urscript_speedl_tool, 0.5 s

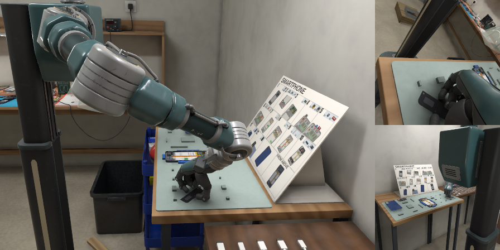R 25 455 705, 0 100 5, -75 -3 66, 16, tips 17 25 107, 17 69 108, 6 43 74, -10 40 66, -22 39 60. Base. Camera 1306, 1 33 94, 100 -2 0

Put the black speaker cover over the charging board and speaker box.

speedl(in_tool([0.000, 0.000, 0.000, 0.00, 0.00, 0.00]), a=5)
rq_move(233)
set_thumb([0.000, 0.010, 0.000])
set_index([0.000, -0.010, 0.000])
set_middle([0.000, 0.000, 0.000])
set_ring([0.000, 0.000, 0.000])
set_little([0.000, 0.000, 0.000])
set_base([0.000, 0.000, 0.000])
